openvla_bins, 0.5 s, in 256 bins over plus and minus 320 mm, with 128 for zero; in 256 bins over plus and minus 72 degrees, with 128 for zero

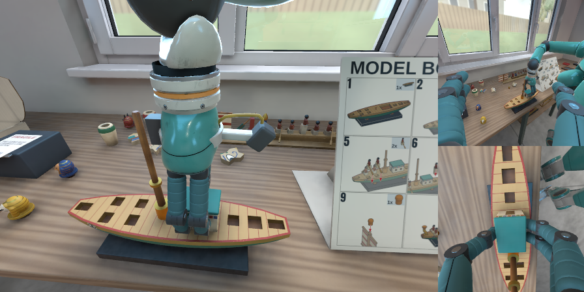R -27 82 241, 1 84 55, -11 55 -83, 36, tips 0 -26 145, 12 26 146, -12 26 146. L -391 -92 -119, 63 -32 70, 77 35 -53, 126, tips 0 75 145, 12 -74 147, -12 -74 147. Base. Head -20 33. Camera 291, 0 -84 -55

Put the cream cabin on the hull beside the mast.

128 129 129 128 127 129 42 128 128 128 128 128 128 128 128 128 128 128 128 128 128 128 255 128 128 128 128 128 128 128 128 128 128 128 128 128 128
